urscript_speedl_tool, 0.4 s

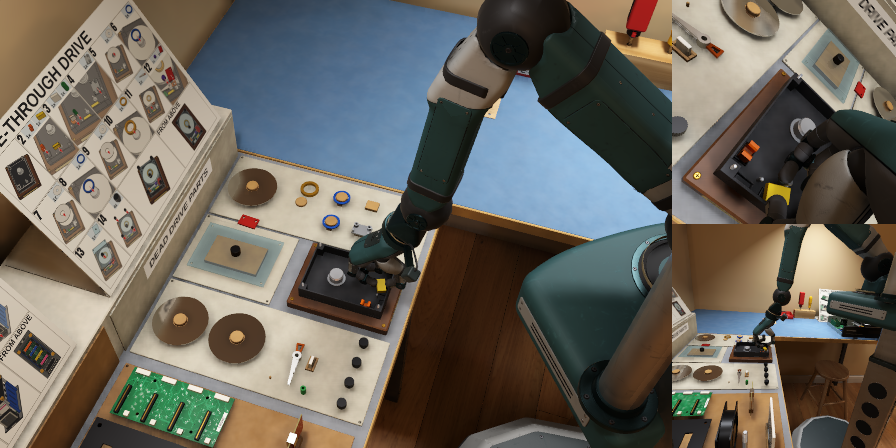R 77 1106 739, 25 96 -7, -89 26 37, 7, tips 18 29 107, 19 58 108, 6 44 67. Base. Camera 1145, 0 79 62, 100 0 0

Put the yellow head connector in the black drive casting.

speedl(in_tool([-0.017, -0.035, 0.006, -0.55, 0.09, 0.23]), a=5)
rq_move(245)
set_thumb([0.000, 0.007, 0.000])
set_index([-0.003, 0.000, 0.000])
set_middle([0.000, 0.000, 0.011])
set_base([0.000, 0.000, 0.000])
